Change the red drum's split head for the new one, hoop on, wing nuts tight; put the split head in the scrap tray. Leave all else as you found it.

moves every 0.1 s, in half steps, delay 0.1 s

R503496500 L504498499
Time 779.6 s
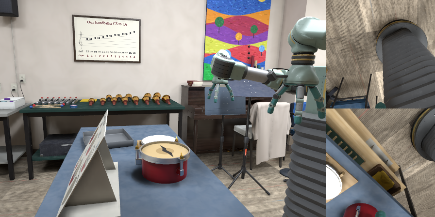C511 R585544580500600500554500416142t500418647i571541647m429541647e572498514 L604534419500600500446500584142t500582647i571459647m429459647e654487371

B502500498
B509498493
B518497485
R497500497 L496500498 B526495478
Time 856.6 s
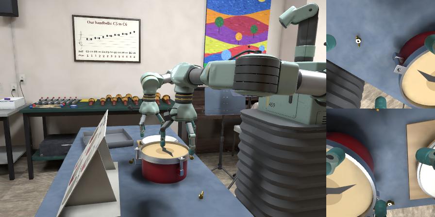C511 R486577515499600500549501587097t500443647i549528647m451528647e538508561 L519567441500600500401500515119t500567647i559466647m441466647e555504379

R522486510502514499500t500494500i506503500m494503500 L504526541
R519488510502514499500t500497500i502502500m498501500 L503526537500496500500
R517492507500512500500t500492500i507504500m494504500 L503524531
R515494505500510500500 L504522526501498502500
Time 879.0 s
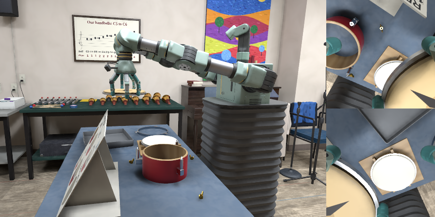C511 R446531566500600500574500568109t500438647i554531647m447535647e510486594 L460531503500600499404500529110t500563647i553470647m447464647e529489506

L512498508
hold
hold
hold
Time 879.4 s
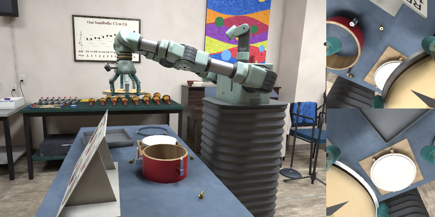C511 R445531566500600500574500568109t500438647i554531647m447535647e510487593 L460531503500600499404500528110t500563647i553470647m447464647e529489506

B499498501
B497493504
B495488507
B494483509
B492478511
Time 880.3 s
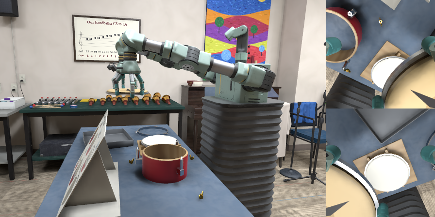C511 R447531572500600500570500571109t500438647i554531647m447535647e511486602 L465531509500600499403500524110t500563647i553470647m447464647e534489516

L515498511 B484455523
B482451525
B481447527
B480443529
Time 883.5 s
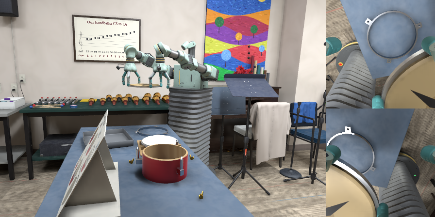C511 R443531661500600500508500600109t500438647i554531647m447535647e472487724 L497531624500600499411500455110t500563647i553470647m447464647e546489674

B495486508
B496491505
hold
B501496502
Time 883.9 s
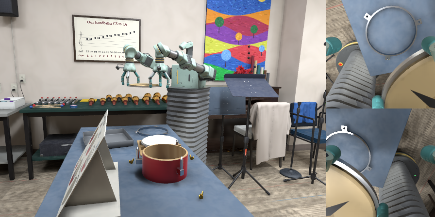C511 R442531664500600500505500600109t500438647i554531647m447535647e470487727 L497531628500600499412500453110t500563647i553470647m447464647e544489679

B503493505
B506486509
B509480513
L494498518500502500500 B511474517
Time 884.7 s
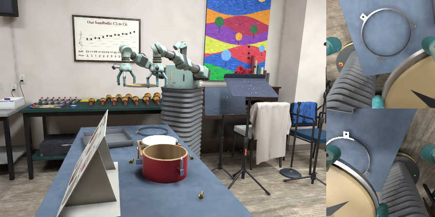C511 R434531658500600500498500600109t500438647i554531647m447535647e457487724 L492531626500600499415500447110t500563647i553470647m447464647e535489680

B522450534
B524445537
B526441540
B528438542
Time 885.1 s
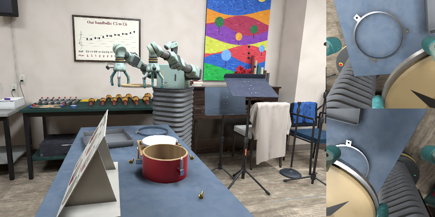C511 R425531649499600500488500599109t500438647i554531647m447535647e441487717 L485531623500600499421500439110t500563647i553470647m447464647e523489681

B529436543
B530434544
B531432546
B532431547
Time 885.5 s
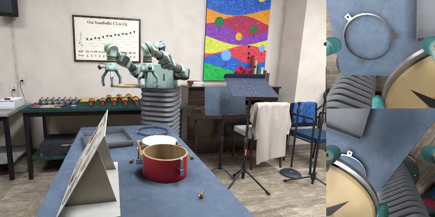C511 R413531636500600500476500597109t500438647i554531647m447535647e421487706 L476531618501600499429500430110t500563647i553470647m447464647e506489681

B532431547
B532431547
B532431547
B532432546
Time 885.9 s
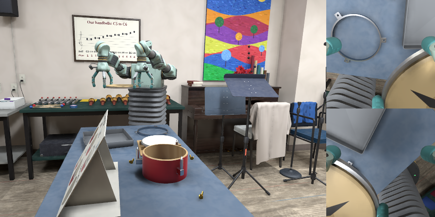C511 R403531621500600500463500593109t500438647i554531647m447535647e401487690 L467531612501600499439500421110t500563647i553470647m447464647e489489678

R509498511 B531433545
B529435544
B528438542
B527441540
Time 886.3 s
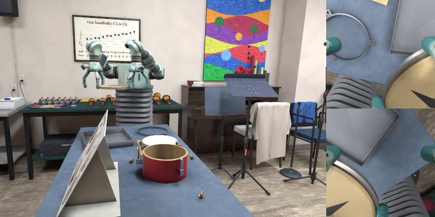C511 R395531604500600500451500587109t500438647i554531647m447535647e384487673 L460531604501600500450500413110t500563647i553470647m447464647e473489672

B525445538
B523449535
B521453532
B519457529
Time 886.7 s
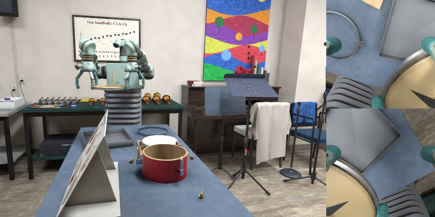C511 R390531590500600500442500581109t500438647i554531647m447535647e372487658 L455531597501600500460500408110t500563647i553470647m447464647e460489666

B516462525
B514467521
B511473518
B509479514
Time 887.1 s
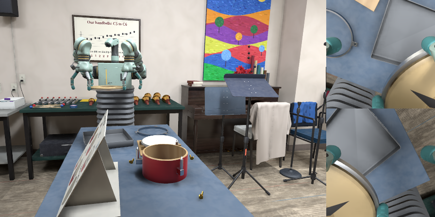C511 R387531580500600500436500577109t500438647i554531647m447535647e364486646 L451531591501600500467500406110t500563647i553470647m447464647e452489661

B506485510
B504491506
R507498518
L494498518
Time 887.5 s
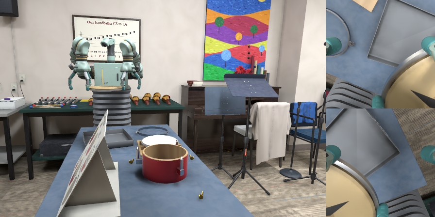C511 R386531576500600500433500574109t500438647i554531647m447535647e361486641 L450531589501600500470500405110t500563647i553470647m447464647e448489659

hold
hold
hold
hold
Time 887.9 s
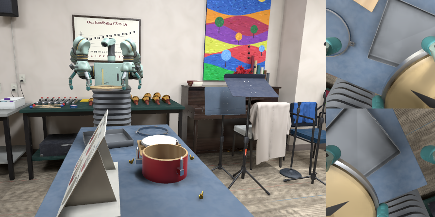C511 R387531576500600500433500574109t500438647i554531647m447535647e360486641 L451530590501600500470500404110t500563647i553470647m447464647e448489659

R497516508500500500500 L499518511500500500500e548494506
R498532510 L501534513
R499566511 L502564514
R502600514 L500596516
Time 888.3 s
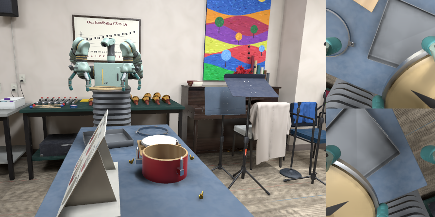C511 R386533576499600500433500575109t500437647i554531647m447534647e359487640 L451533590502600500471501404110t500564647i553470647m446465647e453488660

R499630514 L499628514498500501500
R499650511 L499650511
R498658510 L498660510m501504500
R501662510 L499664511t500498500
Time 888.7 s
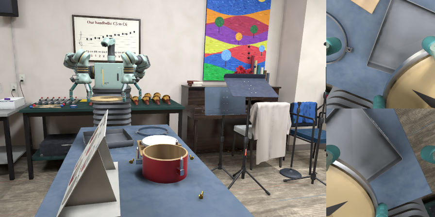C511 R387551577499600500433499574109t500437647i554531647m447533647e348495637 L451550591502600500471500404110t500564647i553470647m446466647e467494660

R501662510 L499664511
R501662510 L501662510m501504500
R501648510 L501648510
R499628508 L499626508
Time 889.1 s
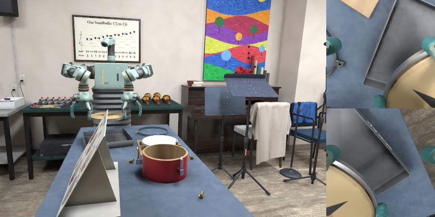C511 R387577577499600500433499574109t500437647i554531647m447533647e345510635 L451577592501600500471500404108t500563647i553470647m447467647e472509659

R501590507 L499590508
R500550506 L498550507
hold
hold
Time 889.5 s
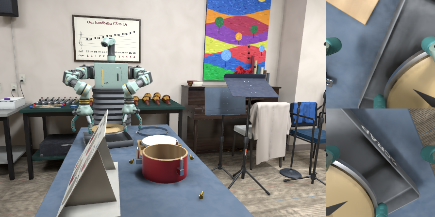C511 R387594578499600500433500574109t500437647i554531647m446533647e347520635 L451594592501600500471500404108t500563647i553470647m447467646e470519659

hold
R500496506
hold
R495510507 L494512505
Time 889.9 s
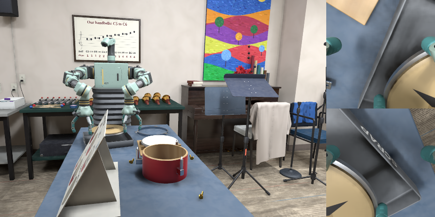C511 R387595578500600500433500574109t500437647i554531647m446533647e347521635 L451595592501600500471500404108t500563647i553470647m447467646e470520659

R485534507 L485536507
R482556507 L484558509
R485570507 L485570507
R492566507 L492564507
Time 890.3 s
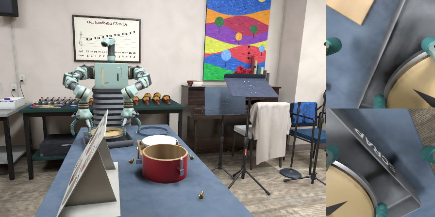C511 R385601578500600500433500574109t500437647i554531647m446533647e346524635 L450601592501600500471500404108t500563647i553470647m447467646e469523659

R498552507 L497552505
R500536506 L500536506
R498522507 L500524506
R500512506
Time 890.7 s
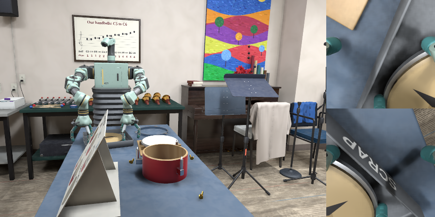C511 R385610578499600500433500574109t500437647i554531647m446533647e349530636 L449610592501600500470500404108t500563647i553470647m447467646e465530659

L498504507
Rt500501500i500499500m501497500
hold
hold
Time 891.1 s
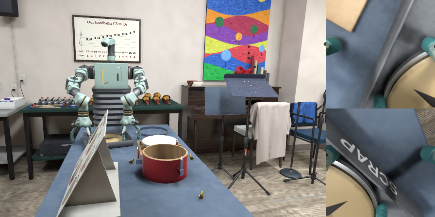C511 R384611578500600500433500574109t500437647i554531647m447533647e350532637 L449611592501600500470500404108t500563647i553470647m447468646e463531659

R498496507 L501496507t500498500i499500500m501503500
R492496507m500498500 L507496508t500499500i499500500m500502500
R485496505t500498500i502502500m497499500 L514496509t500502500i503498500m497501500
R477496501t500496500i504503500m495501500 L520496511t500505500i506497500m494499500
R473490500t500495500i505503500m495502500 L527490513t500505500i506497500m494497500
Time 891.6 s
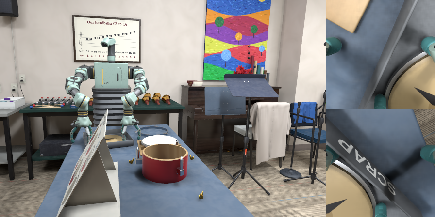C511 R384611578500600500433500574110t500436647i555531647m446531647e349531637 L450611593501600500470500405109t500563647i554469647m446469646e464531659

R477460501 L522460513
R484428506500498500500 L510426515500498500500
R483410517499494498500 L492408531500494500500t500501500
R479410534500490500500 L476410555500490500500
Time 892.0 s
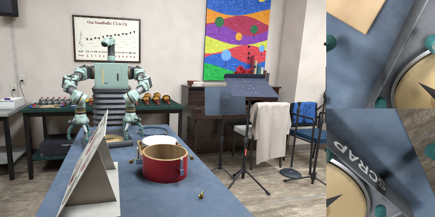C511 R381605577500600500433500574119t500432647i559534647m442533647e344528636 L453605594501600499471500404119t500567647i558466647m441466646e470528660

R471416546500488500500 L466418577500488500500e576448524
R466418559500484500500 L453420602500484500500e576450529
R460418569500480500500e407446506 L442420619501480502500
R456416578500476500500e404448515 L433416633501476502500
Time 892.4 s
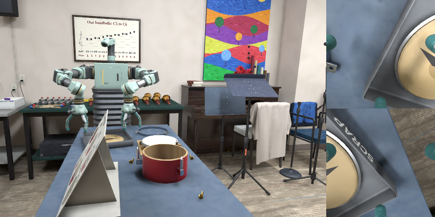C511 R376592584500600499428500569119t500432647i559534647m442533647e331518635 L448593605501600499478500403119t500568647i558466647m441466646e483518663

R453420583500476500500 L428420642501474502500
R453422586503474500500 L426424644500474500500
R454424585503474500500 L426426641500474500500e515458511
R459436575503478500500 L435438626503478500500
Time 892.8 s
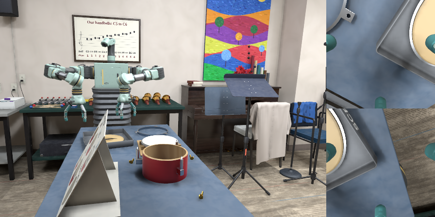C511 R369580597500600499419501559119t500432647i559534647m442533647e315510638 L437580627501600498491498400119t500568647i558466647m441466646e492510668

R467448563501482502500 L445448604503482500500
R480466541 L464466568503488500500
hold
hold
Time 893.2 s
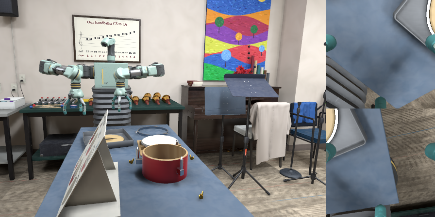C511 R365572606500600499414500551119t500432647i559534647m442533647e305503642 L429572642501600499501499400119t500568647i558466647m441466646e493505669

L500498506
hold
hold
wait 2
R503496503 L501498504
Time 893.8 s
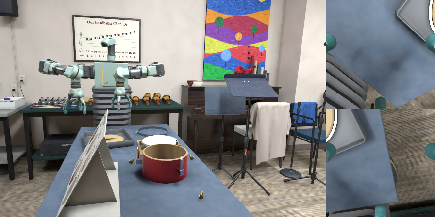C511 R365572606500600499414500551119t500432647i559534647m442533647e305503642 L428572643501600499501499400119t500568647i558466647m441466646e493505669

R504496505 L504498505
hold
R504496505
hold
hold
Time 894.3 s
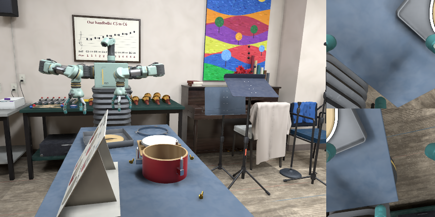C511 R365572607500600500414500551119t500432647i559534647m442533647e305503642 L429572643501600500501500400119t500568647i558466647m441466646e493505669

hold
hold
B499502499
B497507496
B495513491
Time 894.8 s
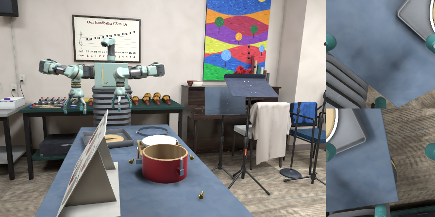C511 R365572607500600500414500551119t500432647i559534647m442533647e305503642 L429572644501600500501500400119t500568647i558466647m441466646e493505669

R505496506500498500500 B493519487
R505494506 B490525484
B488531480
B486536476
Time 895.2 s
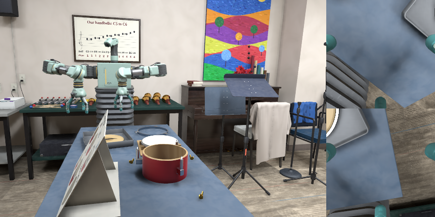C511 R367572613500600500415500553119t500432647i559534647m442533647e308503650 L433572647501600500497500400119t500568647i558466647m441466646e498505670

B485541473
R501498502 B483546470
B481551467
B480555464
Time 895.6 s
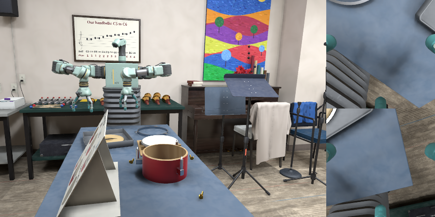C511 R373572625500600500420500560119t500432647i559534647m442533647e316503666 L440572654501600499489500401119t500568647i558466647m441466646e507505671

B479559462
B478562460
B476565458
B476567456
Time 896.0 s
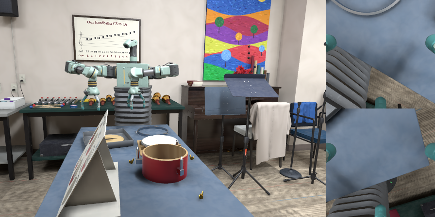C511 R382572641500600500427500569119t500432647i559534647m442533647e330503687 L453572662501600499478500402119t500568647i558466647m441466646e520505672

B475569454
B475571454
B474572453
B474572453
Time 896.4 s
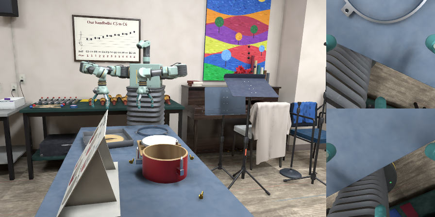C511 R395572659500600500437500578119t500432647i559534647m442533647e349503711 L468572670501600499465500406119t500568647i558466647m441466646e535505671

B474572453
B475572454
B475570454
B476568455
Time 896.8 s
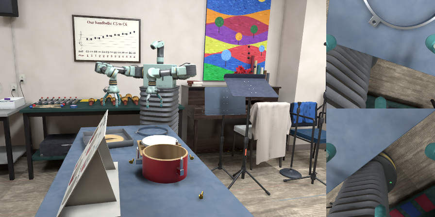C511 R411572675500600500448500586119t500432647i559534647m442533647e373503733 L485572676501600499453499412119t500568647i558466647m441466646e552505668

B477566457
B477564459
B478560461
B479556463
